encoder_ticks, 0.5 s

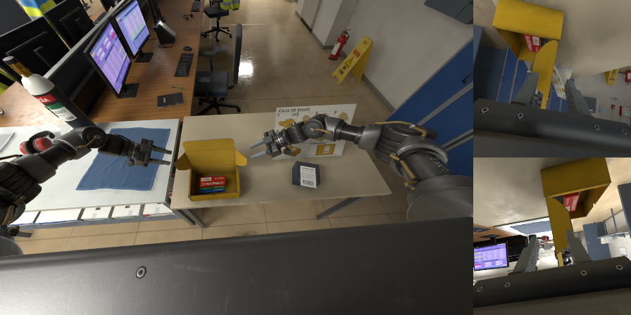R joints 62 39 -90 83 -32 23 40, 539 -116 200, 2 82 -57, -100 0 -4, 46. L joints 55 49 -73 71 -53 35 18, 535 275 199, 4 -82 -57, 100 1 5, 46. Torso joints 930. Base. Head -4 57. Camera 119 -5 813, 54 -4 -84, -8 -100 0
2751,2489,1024,2992,1681,2307,2507,46,2671,2605,1213,2857,1442,2446,2258,46,930,0,0,2048,1998,2700

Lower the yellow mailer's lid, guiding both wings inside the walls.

2751,2486,1023,2986,1681,2310,2505,46,2671,2602,1211,2851,1442,2446,2256,46,930,0,0,2048,1998,2700
